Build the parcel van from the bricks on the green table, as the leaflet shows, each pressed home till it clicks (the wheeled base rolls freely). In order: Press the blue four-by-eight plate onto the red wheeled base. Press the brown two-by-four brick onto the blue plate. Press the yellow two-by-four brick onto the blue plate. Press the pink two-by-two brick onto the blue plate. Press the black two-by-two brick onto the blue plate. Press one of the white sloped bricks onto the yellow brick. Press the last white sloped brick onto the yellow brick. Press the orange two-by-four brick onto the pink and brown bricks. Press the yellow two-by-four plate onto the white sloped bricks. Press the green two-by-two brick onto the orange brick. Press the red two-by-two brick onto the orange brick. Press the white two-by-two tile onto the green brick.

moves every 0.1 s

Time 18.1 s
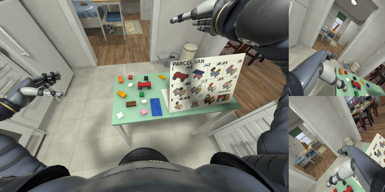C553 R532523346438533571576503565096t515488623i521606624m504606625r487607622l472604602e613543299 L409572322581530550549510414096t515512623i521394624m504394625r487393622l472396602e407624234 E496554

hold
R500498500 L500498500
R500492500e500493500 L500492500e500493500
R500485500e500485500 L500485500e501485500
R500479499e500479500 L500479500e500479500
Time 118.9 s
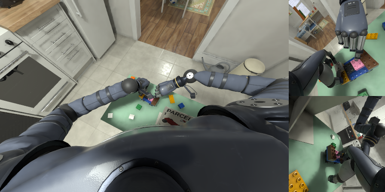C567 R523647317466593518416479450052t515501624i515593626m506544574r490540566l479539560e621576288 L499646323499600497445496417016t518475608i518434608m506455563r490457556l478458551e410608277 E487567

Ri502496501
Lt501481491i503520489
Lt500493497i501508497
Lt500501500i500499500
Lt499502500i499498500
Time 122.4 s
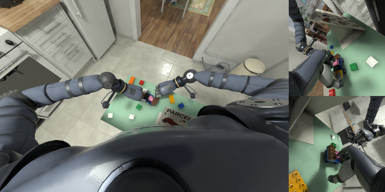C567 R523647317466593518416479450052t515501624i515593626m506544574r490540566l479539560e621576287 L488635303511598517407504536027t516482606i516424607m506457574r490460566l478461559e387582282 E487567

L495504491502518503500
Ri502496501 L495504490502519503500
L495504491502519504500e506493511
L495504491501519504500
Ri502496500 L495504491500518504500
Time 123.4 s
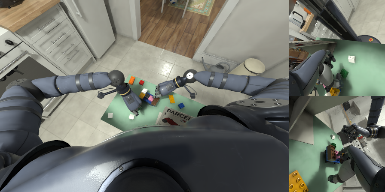C567 R523647317467593518416479450051t515501624i515592625m506544574r490540566l479539560e621576288 L483640293509599514453492588027t516482606i516424607m506457574r490460566l478461559e394578291 E487567

Ri501496501 L496507492499518504500
L495507491499519504500
L495508491498519504500
L496509491498518504500e516498511
L496509492497518504500
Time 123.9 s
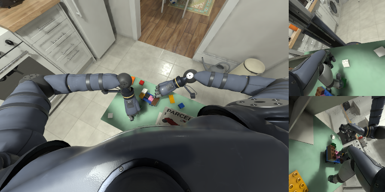C567 R523647317467593518416479450051t515501624i515592625m506544574r490540566l479539560e621576288 L480644288506599509486492599027t516482606i516424607m506457574r490460566l478461559e402578296 E487567

L495510492497518504500
L496512491497518504500
L496514492496517504500
L497516493496515504500
L498516495497510502500
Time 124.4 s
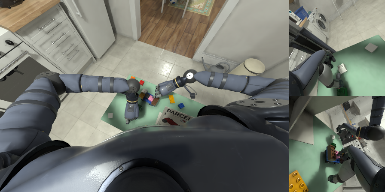C567 R523647317466593518416479450051t515501624i515592625m506544574r490540566l479539560e621577288 L477651283501600502519498598027t516482606i516424607m506457574r490460566l478461559e411581300 E487567

L499515497498506501500
L499510499
hold
hold
hold
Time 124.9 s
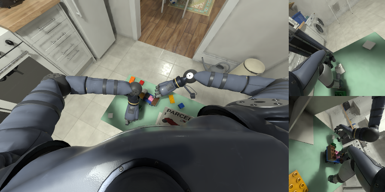C567 R523647317466593518416479450051t515501624i515592625m506544574r490540566l479539560e621576287 L477655282500600500524500597027t516482606i516424607m506457574r490460566l478461559e413583299 E487567

L500507501
L500514501501500500500
L500515500
L500513500
L500510500
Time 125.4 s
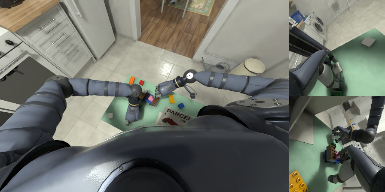C567 R523647317466593518416479450051t515501624i515592625m506544574r490540566l479539560e621576287 L477661282500600501524499597027t516482606i516424607m506457574r490460566l478461559e414586298 E487567

L500508500
hold
L500503501
Ri502496500 Lt501492500i501508500
Lt501488500i501512500
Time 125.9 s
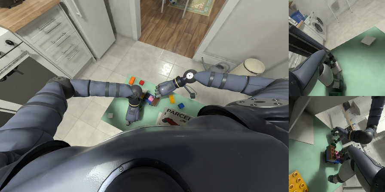C567 R523647317467593518416479450051t515501624i515592625m506544574r490540566l479539560e621577288 L477663282500600500524500597025t516481606i517425607m506457573r490460566l478461559e415586298 E487567

Li501512500
Li501505500
Lt499504500i500502499m500500501
Ri502497501 Lt500503499i501503498m500500499r500499498l501500498
Lt499502499m500500497r500500497
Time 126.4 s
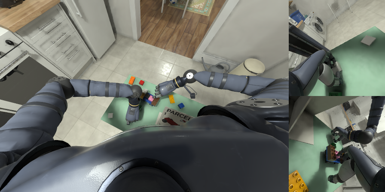C567 R523647317467593518416479450051t515501624i515592625m506544574r490540566l479539560e621577288 L477663282500600501524499597016t517476607i517433608m506457573r490460566l478461559e415586298 E487567

Ri501497501 Lt500497499i501506498m500500497r500500497l501500497
Lt501496499i501506499m500500497r500500497
Ri501496501 Lt501495499i501506499m500500497r500500497l500500498
Lt501495498i501507498r500500497l500500498
Lt500494498i501508497m500499498l500499498
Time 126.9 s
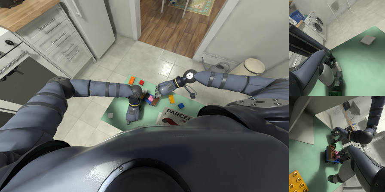C567 R523647317466593518416479450052t515501624i515592625m506544574r490540566l479539560e621577288 L477663282500600501524499597016t517476607i518434608m506456567r490460561l479460555e415587298 E487567

Ri501496501 L499495500t500494497i501509496m500499498r500499498l500499498
L500486500
L502479503502496498500t500492496i501510496m500500498r500499498l500499498
L503476507505492497500e486486502
L504478511506488495500i502511496m500500498r500499498l500499498e484486500
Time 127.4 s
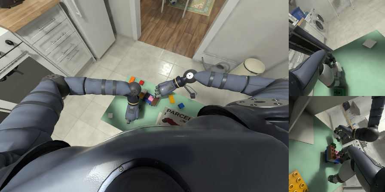C567 R523647317466593518416479450052t515501624i515593626m506544574r490540566l479539560e621576288 L478655284502600505518495598016t517476607i517434608m506455565r490459558l478459552e411582299 E487567

Ri502496501 L506483513506485494500
L507487515505483494500
L508488515504483494500r499499499
L508489516503483495500
L508490516502483495500
